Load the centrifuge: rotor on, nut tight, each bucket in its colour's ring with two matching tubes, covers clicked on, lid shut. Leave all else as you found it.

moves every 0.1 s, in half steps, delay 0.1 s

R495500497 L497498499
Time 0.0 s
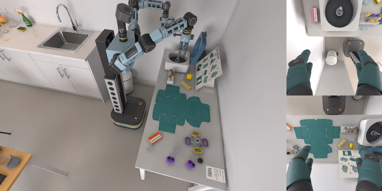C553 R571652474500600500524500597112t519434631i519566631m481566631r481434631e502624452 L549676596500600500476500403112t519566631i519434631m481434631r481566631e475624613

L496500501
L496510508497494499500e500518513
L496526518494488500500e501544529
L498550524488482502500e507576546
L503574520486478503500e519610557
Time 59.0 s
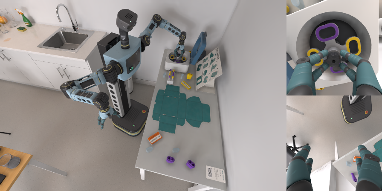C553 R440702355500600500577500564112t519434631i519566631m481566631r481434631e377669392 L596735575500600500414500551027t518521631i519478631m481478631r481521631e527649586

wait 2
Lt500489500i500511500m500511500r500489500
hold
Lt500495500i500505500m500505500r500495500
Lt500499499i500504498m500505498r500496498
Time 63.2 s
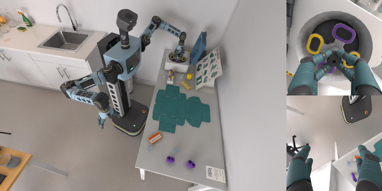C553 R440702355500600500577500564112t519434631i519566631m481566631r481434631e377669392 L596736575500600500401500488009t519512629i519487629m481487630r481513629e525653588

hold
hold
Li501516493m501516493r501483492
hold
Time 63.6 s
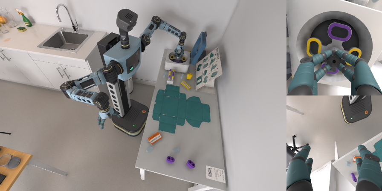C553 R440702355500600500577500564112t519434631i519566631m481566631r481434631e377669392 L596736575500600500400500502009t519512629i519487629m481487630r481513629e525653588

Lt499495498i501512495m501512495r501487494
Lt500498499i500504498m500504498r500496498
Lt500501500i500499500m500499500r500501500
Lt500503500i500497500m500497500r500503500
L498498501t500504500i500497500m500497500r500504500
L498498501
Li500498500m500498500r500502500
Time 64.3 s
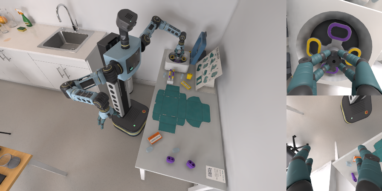C553 R440702355500600500577500564112t519434631i519566631m481566631r481434631e377669392 L596735575500600500400500502016t519516629i519483630m481484630r481517630e525653588

hold
L498498501500496500500
L498498501500478500500t500502500m500498500r500501500
L500498500500456500500t500503502i500498501m500497501r500502501
L499500498500422500500t500504502r500503501e500504500
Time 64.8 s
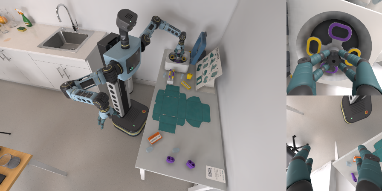C553 R440702355500600500577500564112t519434631i519566631m481566631r481434631e377669392 L596735575500600500400500495020t519518629i519481630m481482630r481518630e525653588

L499500498500396500500i500498501m500498501
L497500499500378500500i500498501
L498498501500370500500m500499500
L498500501500368500500m500499500
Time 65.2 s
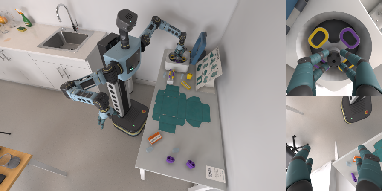C553 R440702355500600500577500564112t519434631i519566631m481566631r481434631e377669392 L596735575500600500419500441025t519521631i519479631m481479631r481520631e525653588

L500500500500366500500t499501500
L500498500500366500500
L500498500500366500500e500500500
L500498500500366500500
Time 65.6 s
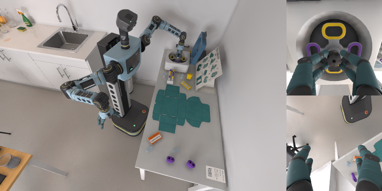C553 R440702355500600500577500564112t519434631i519566631m481566631r481434631e377669392 L596735575499600500483500401026t518522631i519479631m481479631r481521631e526653588

L500500500502368499500
L500500500502368499500
L499500498502368499500
L497498499500366500500e498498501
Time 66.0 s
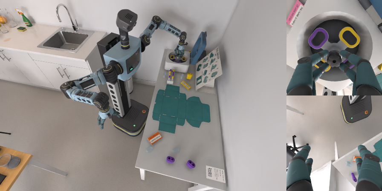C553 R440702355500600500577500564112t519434631i519566631m481566631r481434631e377669392 L596735575499600500556501417027t518522631i519479631m481479631r481521631e526653587

L498498501500366500500
L498498501500366500500
L500500500500368500500
L500500500500368500500
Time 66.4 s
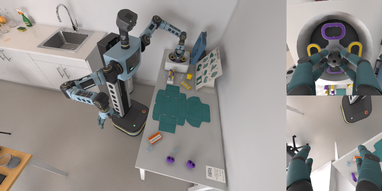C553 R440702355500600500577500564112t519434631i519566631m481566631r481434631e377669392 L596735575499600500598501479027t518522631i519479631m481479631r481521631e526652587

L500500500500366500500
L498500501500366500500e498500501
L498498501500366500500
L498498501500368500500
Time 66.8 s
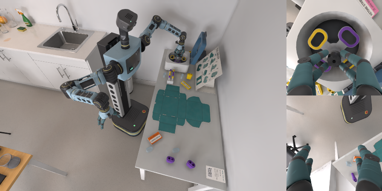C553 R440702355500600500577500564112t519434631i519566631m481566631r481434631e377669392 L596735575500600499585501552027t518522631i519479631m481479631r481521631e526651587

L498498501500368500500
L498500501500368500500
L498498501500366500500
L498498501500366500500
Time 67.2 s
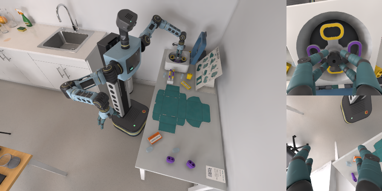C553 R440702355500600500577500564112t519434631i519566631m481566631r481434631e377669392 L596735575500600499526501597027t518522631i519479631m481479631r481521631e526651587

L498498501500366500500e500498500
L498500501500366500500
L497500499500370500500
L497500499500384500500
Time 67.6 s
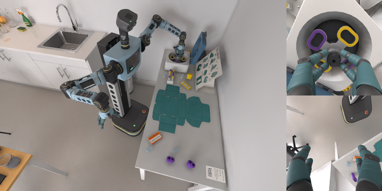C553 R440702355500600500577500564112t519434631i519566631m481566631r481434631e377669392 L596735576500600500451500587027t518522631i519479631m481479631r481521631e526650587

L499498498500404500500
L500498500500438500500
hold
hold
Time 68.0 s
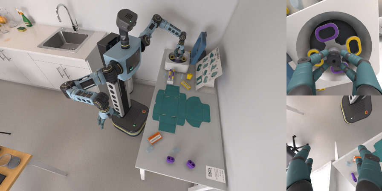C553 R440702355500600500577500564112t519434631i519566631m481566631r481434631e377669392 L596735575500600500415500552027t518522631i519479631m481479631r481521631e527649586

hold
hold
Lt500494500i500506500m500506500r500495501
Lt500497499i500503499m500502499r500499500
Lt500494498i500510497m500509497r500492498
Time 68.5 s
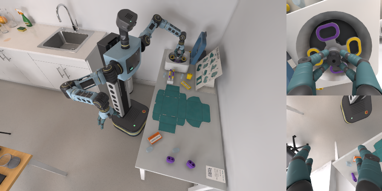C553 R440702355500600500577500564112t519434631i519566631m481566631r481434631e377669392 L596735576500600500414500550022t518519631i519481631m481481631r481519631e527649586

Lt500495500i500505500m500505500r500495500
Lt500497501i500501501m500503501
Lt500502501m500498501r500501501
Lt500497498i500508496m500506497r500493497
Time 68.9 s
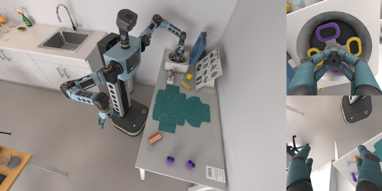C553 R440702355500600500577500564112t519434631i519566631m481566631r481434631e377669392 L596735575500600500414500550015t518515631i519484631m481485631r481515631e527649586

Lt500492496i500517493m500515494r500486494
L498500501500502500500i500514494m500513495
L498500501500520500500t500494498m500511496r500488495
L498498501500544500500m500509496
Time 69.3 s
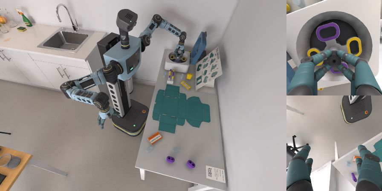C553 R440702355500600500577500564112t519434631i519566631m481566631r481434631e377669392 L596735575500600500414500551012t518514630i519486630m481487630r481513630e527649586

L498498501500578500500
L498498501500606500500
L498500501500624500500
L498500501500630500500t500493497i500514494m500512495r500486494e497510503
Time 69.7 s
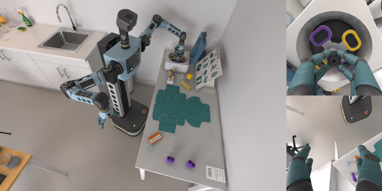C553 R440702355500600500577500564112t519434631i519566631m481566631r481434631e377669392 L596735575500600500445500584012t519514630i519486630m481487630r481513630e527649586

L498500501500632500500t500492497i500516493m500514494r500484493
L498498501500634500500t500491496i500518492m500516493r500483492
L498498501500634500500m500515493
L498498501500634500500r500483492
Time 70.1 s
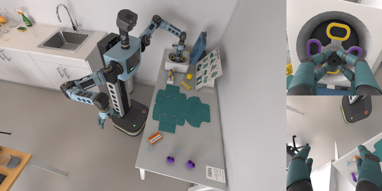C553 R440702355500600500577500564112t519434631i519566631m481566631r481434631e377669392 L596735575500600500518500598011t519513629i519486630m481488629r481513630e526651587

L498498501500632500500
L498498501500632500500
L498498501500634500500
L498498501500634500500
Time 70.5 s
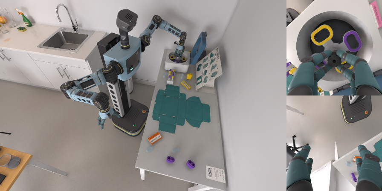C553 R440702355500600500577500564112t519434631i519566631m481566631r481434631e377669392 L596736575499600500581501559010t519513629i519486630m481488629r481512630e526651587

L498498501499634498500
L498498501499634498500e497506503
L498498501499634498500
L500498500500632500500
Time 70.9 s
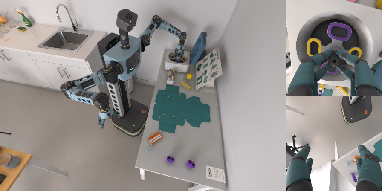C553 R440702355500600500577500564112t519434631i519566631m481566631r481434631e377669392 L596736575499600500599500487010t519513629i519486630m481488629r481512630e526652587

L500498500500632500500
L500498500500632500500
L500498500499634498500
L500498500499634498500t499492497i501519491
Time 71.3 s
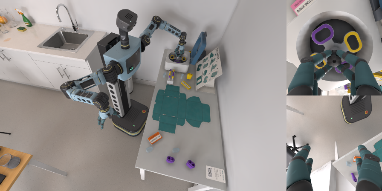C553 R440702355500600500577500564112t519434631i519566631m481566631r481434631e377669392 L596736575499600500563501422010t519513629i519486630m481489629r481512630e526653587

L500498500500634500500
L500498500500634500500
L499498498500634500500e497508503
L497498499500632500500
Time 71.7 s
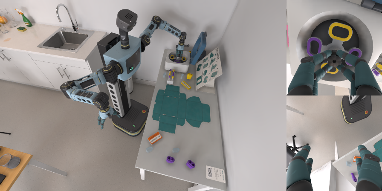C553 R440702355500600500577500564112t519434631i519566631m481566631r481434631e377669392 L596736575500600501491501400010t519513629i519486630m481489629r481512630e526653587

L497498499500632500500
L497500499500634500500
L497498499500634500500
L497498499500630500500
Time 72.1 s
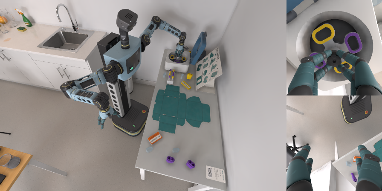C553 R440702355500600500577500564112t519434631i519566631m481566631r481434631e377669392 L596736576501600500425501434010t519513629i519486630m481489629r481512630e525653588

L497498499500616500500
L497498499501596502500
L497498499501562502500
L497498499500532500500
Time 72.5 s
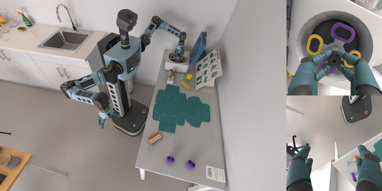C553 R440702355500600500577500564112t519434631i519566631m481566631r481434631e377669392 L596736576500600500400500492010t519513629i519486630m481489629r481512630e525653588

L497498499500512500500i501519491m501513494r501484492
hold
hold
hold
Lt500496498i501510496m501507497r501492496
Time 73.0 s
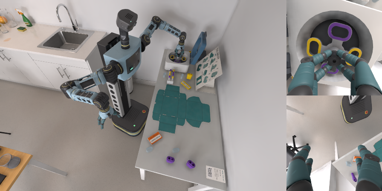C553 R440702355500600500577500564112t519434631i519566631m481566631r481434631e377669392 L596736576500600500400500501011t519513629i519486630m481488629r481512629e525653588

Lt500499500i500501500m500501500r500501500
Lt500502500i500498500m500498500r500502500
Lt500504500i500496500m500496500r500504500
hold
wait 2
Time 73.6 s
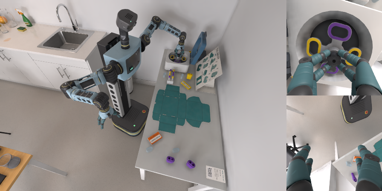C553 R440702355500600500577500564112t519434631i519566631m481566631r481434631e377669392 L596736575500600500400500501018t519517629i519482630m481485629r481516630e525653588

Lm500499500
L498500501500488500500
L498500501500466500500
L497498499500434500500
L499498498500400500500
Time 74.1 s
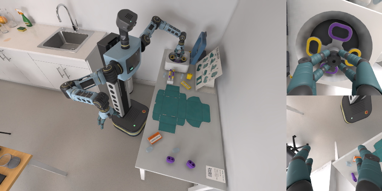C553 R440702355500600500577500564112t519434631i519566631m481566631r481434631e377669392 L596736575500600500400500495019t519517629i519482630m481483630r481517630e525653588

L499498498500378500500e500502500
L500500500500364500500m500501500
L498500501500360500500
L498500501500358500500
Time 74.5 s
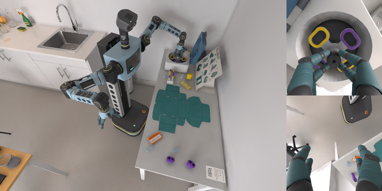C553 R440702355500600500577500564112t519434631i519566631m481566631r481434631e377669392 L596736575500600500422500437020t519517629i519482630m481483630r481517630e526653588

L498498501500358500500
L500498500502358499500t500501500i500498500m500498500r500502500
L500498500502358499500t499502501m500497501r500503501e500500500
L500500500500358500500t499503501m500497501r500503501
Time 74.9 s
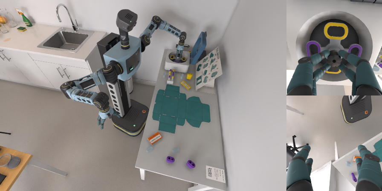C553 R440702355500600500577500564112t519434631i519566631m481566631r481434631e377669392 L596736575500600500493500400020t519518629i519481630m481483630r481517630e526653588

L500500500500358500500i500498500m500497501r500503501
L500500500500358500500t500502501i500499501
L499498498500358500500
L497498499502358499500
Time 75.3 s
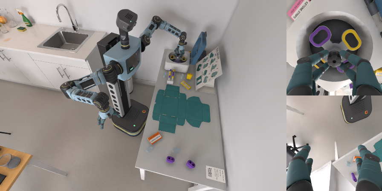C553 R440702355500600500577500564112t519434631i519566631m481566631r481434631e377669392 L596736575499600500567500426025t518520630i519479631m481480631r481520631e526653587

L498498501502358499500m500499500e498500501
L498500501500358500500
L498500501500358500500
L500500500500358500500
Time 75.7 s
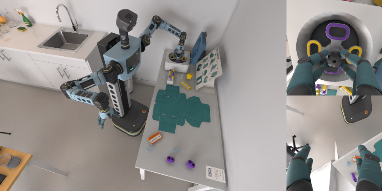C553 R440702355500600500577500564112t519434631i519566631m481566631r481434631e377669392 L596736575500600500600500499026t519521631i519479631m481479631r481521631e526652587

L500498500500358500500
L498498501500358500500
L498498501500358500500
L498498501500358500500
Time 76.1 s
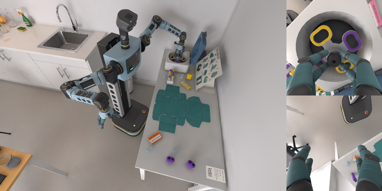C553 R440702355500600500577500564112t519434631i519566631m481566631r481434631e377669392 L596736575500600500570500572026t519521631i519479631m481479631r481521631e526651587

L498500501500358500500e500498500
L498500501500358500500
L498500501500368500500
L498500501500384500500
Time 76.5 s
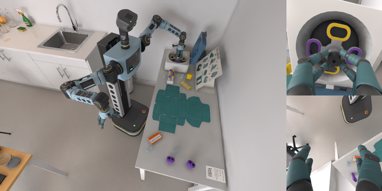C553 R440702355500600500577500564112t519434631i519566631m481566631r481434631e377669392 L596736576500600500496500600026t519521631i519479631m481479631r481521631e526651587

L497498499500414500500
L499498498500450500500
hold
hold
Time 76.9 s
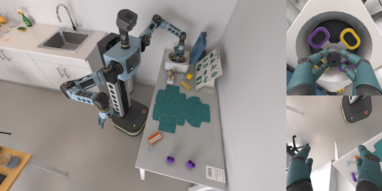C553 R440702355500600500577500564112t519434631i519566631m481566631r481434631e377669392 L596736575500600500444500583026t519521631i519479631m481479631r481521631e527650587

hold
hold
Lt500495500i500506499m500505500r500495500
Lt500489500m500511500r500490500
Li500506500
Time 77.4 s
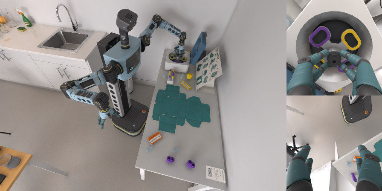C553 R440702355500600500577500564112t519434631i519566631m481566631r481434631e377669392 L596736575500600500442500581024t519520631i519480631m481479631r481520631e527650587

Lt500495500i500504500m500504500r500496500
Lt500501500i500504500m500499500r500501500
Lt500491496i500511495m500513494r500488495
Lt500483492i500522489m500526487r500476488
Lt500482491i500523488m500526487r500474487
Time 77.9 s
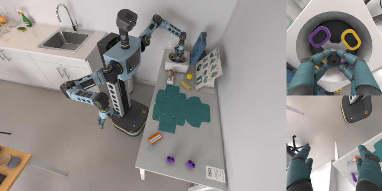C553 R440702355500600500577500564112t519434631i519566631m481566631r481434631e377669392 L596736575500600500442500581012t519514631i519485631m481485631r481515631e527650587

L498498501500504500500t500485493i500520490m500523489r500477489
L498498501500522500500r500478489
L498498501500546500500
L498498501500582500500i500520490
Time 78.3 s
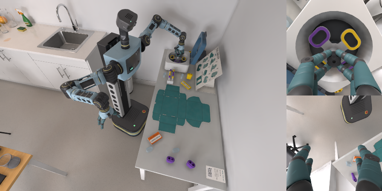C553 R440702355500600500577500564112t519434631i519566631m481566631r481434631e377669392 L596736575500600500445500583007t520511630i519487630m481487630r481512630e527650587

L498498501500610500500
L500498500500630500500t498487494i500522489m500524488r500477488e497510503
L500498500500636500500t498486493i500524487m500527486r500474486
L500498500500640500500t498484491i500527484m500530483r500471483
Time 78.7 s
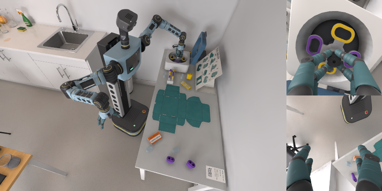C553 R440702355500600500577500564112t519434631i519566631m481566631r481434631e377669392 L596736575500600500496500600005t520508629i519487630m481487630r481512630e527650587

L500498500500640500500t498483491i500528484m500531482r500470482
L500498500500640500500
L500498500500640500500i500528484
L500498500500640500500
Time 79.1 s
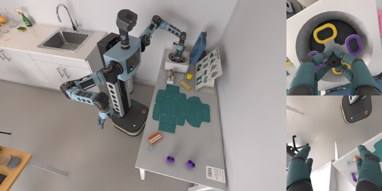C553 R440702355500600500577500564112t519434631i519566631m481566631r481434631e377669392 L596736575500600500569500572002t520507628i519488630m481487630r481512630e526651587

L499498498500640500500
L499498498500640500500
L499498498502640499500
L499498498502640499500e497508503
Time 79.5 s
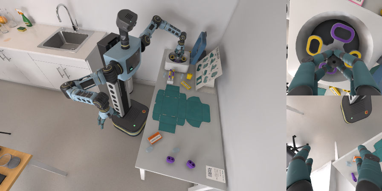C553 R440702355500600500577500564112t519434631i519566631m481566631r481434631e377669392 L596736576499600499600501501002t520506628i519488630m481487630r481512630e526652587

L497498499502640499500
L497498499500640500500
L497498499500640500500
L497498499500640500500
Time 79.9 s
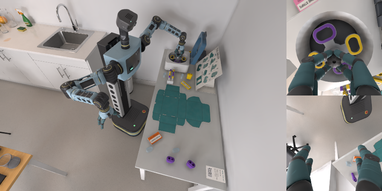C553 R440702355500600500577500564112t519434631i519566631m481566631r481434631e377669392 L596736575499600500570501429001t520506628i519488630m481488630r481512630e526653587

L497498499499640498500
L497498499499640498500
L497498499499636498500
L497498499500620500500
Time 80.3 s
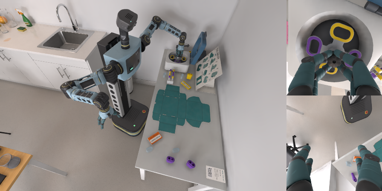C553 R440702355500600500577500564112t519434631i519566631m481566631r481434631e377669392 L596736575500600500497500400001t520506628i519488630m481488630r481512630e526653588

L497498499500600500500
L496498499500584500500
L496498501499576498500
L496498501499574498500e495506504
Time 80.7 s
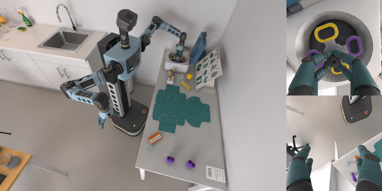C553 R440702355500600500577500564112t519434631i519566631m481566631r481434631e377669392 L596736575499600500440500420000t521504628i519489629m481488630r481513630e526653588

L497496499499570498500
L497496497499550498500t497489494i500526485m500525484r500472484
Lt497491495i500524486m500523486r500473485
L495496497500512500500t497494496i500522488m500521487r500475486
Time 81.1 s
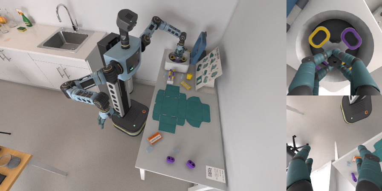C553 R440702355500600500577500564112t519434631i519566631m481566631r481434631e377669392 L596736576500600501414500448000t522501627i519489629m481492629r481512630e526654588

Lt496496497i500520489m500519489r500477488
Lt496497498i500518491m500517491r500479490
Lt496498498i500517491m500516491r500480490
L495496497497502499500t498500499i500515493m500513493r500483492
Lt498507502i500505498m500502498r500494497
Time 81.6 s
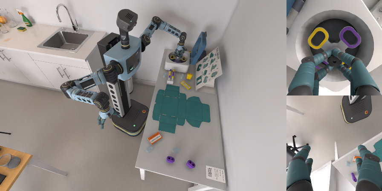C553 R441702355500600500577500564112t519434631i519566631m481566631r481434631e377669392 L596736576500600501412500452000t522501626i519488630m481492629r481512630e526654588

Lt498517504i500493501m500490501r500506500
Lt497521505i500489502m500485502r500511501
Lt497523504i500488501m500484502r500511501
L497498499t496514502i500490501m500486501
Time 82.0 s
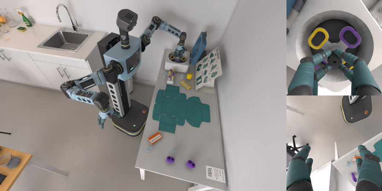C553 R440702355500600500577500564112t519434631i519566631m481566631r481434631e377669392 L596736576500600500412500452014t522514630i519484630m481486630r481517630e525654588

Lt498504500i500496500m500494500r500503500
Lt499499500i500499500m500499500
L500490500t500497500i500501500m500502500
L498470501
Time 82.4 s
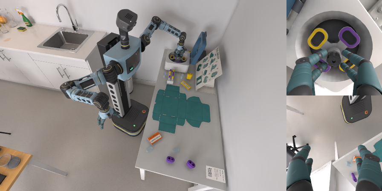C553 R440702355500600500577500564112t519434631i519566631m481566631r481434631e377669392 L596736575500600500412500453034t518525631i519475631m481474631r481524631e525654588

L494456502500498500500m500502500
L489452506500492500500i500501500
L485462511500482500500
L479476520500470500500
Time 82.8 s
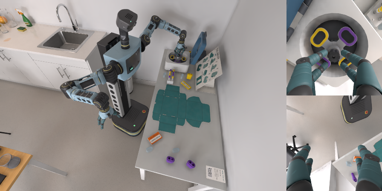C553 R440702355500600500577500564112t519434631i519566631m481566631r481434631e377669392 L595730576500600500412500452031t518523631i519476631m481477631r481523631e523652588

L476488523500462500500
L470494525500458500500
L470498525500458500500
L470498525500460500500
